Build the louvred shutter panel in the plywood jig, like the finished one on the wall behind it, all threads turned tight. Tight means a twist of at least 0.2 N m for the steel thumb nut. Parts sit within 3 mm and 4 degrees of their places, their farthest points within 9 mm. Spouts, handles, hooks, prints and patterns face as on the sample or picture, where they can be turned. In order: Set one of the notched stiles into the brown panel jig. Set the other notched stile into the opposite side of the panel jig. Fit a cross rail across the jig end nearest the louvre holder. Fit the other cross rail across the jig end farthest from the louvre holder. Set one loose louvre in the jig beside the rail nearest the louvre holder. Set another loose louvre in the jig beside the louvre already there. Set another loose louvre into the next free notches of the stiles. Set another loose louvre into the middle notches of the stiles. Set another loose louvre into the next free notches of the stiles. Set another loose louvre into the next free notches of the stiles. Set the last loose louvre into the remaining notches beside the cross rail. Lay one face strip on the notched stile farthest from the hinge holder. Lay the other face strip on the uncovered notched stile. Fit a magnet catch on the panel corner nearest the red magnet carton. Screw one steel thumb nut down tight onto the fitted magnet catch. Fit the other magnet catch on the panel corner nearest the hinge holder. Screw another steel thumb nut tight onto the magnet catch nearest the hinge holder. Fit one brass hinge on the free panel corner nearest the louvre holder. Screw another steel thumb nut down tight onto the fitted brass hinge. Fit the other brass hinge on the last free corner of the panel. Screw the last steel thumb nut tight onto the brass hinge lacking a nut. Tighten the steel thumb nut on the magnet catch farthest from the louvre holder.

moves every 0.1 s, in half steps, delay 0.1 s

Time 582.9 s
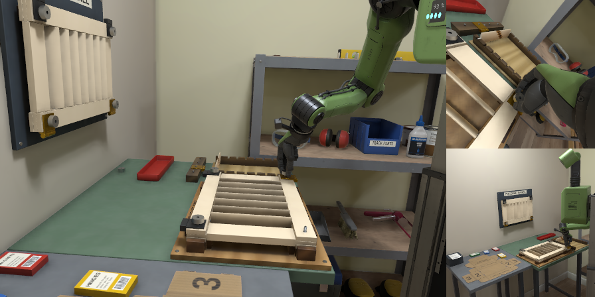C514 R554576495503600497487503599019t514529625i523563625m506563625r490543555e614515515

R499496489499506502500t500497500i500502500m500502500
R499496489t500495500i500503500m500502499
R500498487498502499500t500492500i500507500m500506499r500499503
R504500489498502499500i500507500m500506499r500499505
R508500494i500506500m501504499r500499506
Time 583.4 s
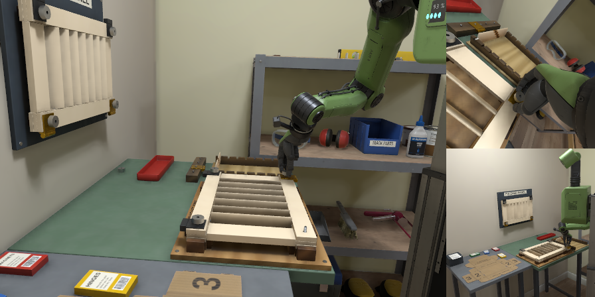C514 R554576493502600496493504600031t514524625i524570626m506571626r490542556e614517513

R511500499m501502499r500499506
R512500502500502500500t501500500m501500500r500499505
R512498502r500499504
R511498497m500498501
R512500495498502499500i499499499
